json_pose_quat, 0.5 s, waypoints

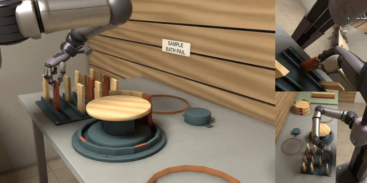R 327 -45 112, -6 3 -100, -87 48 7, 4, tips 13 31 104, 20 47 105, 5 47 105, -8 34 50. Base. Camera -395 -772 380, 84 46 -29, 48 -88 0
{"arm": {"position": [0.327, -0.045, 0.112], "rotation": [0.017, 0.509, -0.860, -0.030], "gripper": 0.004, "thumb": [0.013, 0.031, 0.104], "index": [0.020, 0.047, 0.105], "middle": [0.005, 0.047, 0.105], "ring": [-0.008, 0.034, 0.050]}, "base": [0.000, 0.000, 0.000]}

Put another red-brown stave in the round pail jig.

{"arm": {"position": [0.327, -0.054, 0.183], "rotation": [0.012, 0.395, -0.918, -0.033], "gripper": 0.000, "thumb": [0.014, 0.042, 0.101], "index": [0.019, 0.042, 0.103], "middle": [0.004, 0.041, 0.103], "ring": [-0.008, 0.034, 0.048]}}
